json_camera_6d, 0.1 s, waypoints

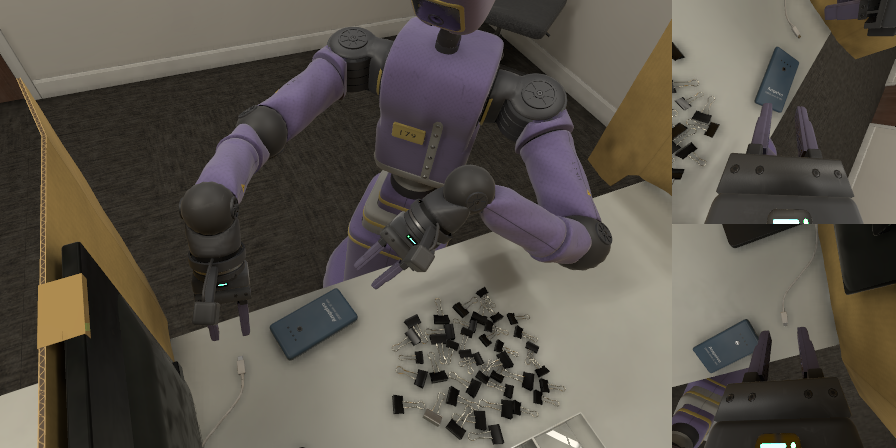R -146 142 582, 3 91 42, -97 12 -19, 30. L 51 69 614, -68 63 38, -68 -74 2, 26. Camera 668, 4 -60 -80
{"right": {"position": [-0.146, 0.142, 0.582], "rotation": [0.226, 0.406, -0.885, -0.974, 0.123, -0.192], "gripper": 0.030}, "left": {"position": [0.051, 0.069, 0.614], "rotation": [-0.293, 0.240, -0.926, -0.676, -0.736, 0.023], "gripper": 0.026}}

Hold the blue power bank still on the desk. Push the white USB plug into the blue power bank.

{"right": {"position": [-0.145, 0.142, 0.582], "rotation": [0.226, 0.396, -0.890, -0.973, 0.128, -0.190], "gripper": 0.030}, "left": {"position": [0.022, 0.070, 0.619], "rotation": [-0.616, 0.061, -0.785, -0.549, -0.749, 0.372], "gripper": 0.026}}
